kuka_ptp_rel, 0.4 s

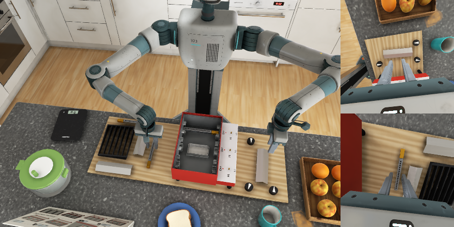R joints 87 40 -91 102 -93 88 61, 608 -206 994, 0 0 -100, 1 -100 0, 32. L joints 108 53 -101 99 -80 91 -45, 607 350 1121, 0 0 -100, 100 -1 0, 32. Torso joints 777. Base. Camera 1288 76 2193, -59 -15 -79, -18 98 -5

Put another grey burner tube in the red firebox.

R: PTP_REL {A1 -2.96, A2 -0.20, A3 -0.96, A4 -1.70, A5 -2.63, A6 -2.45, A7 -0.75}
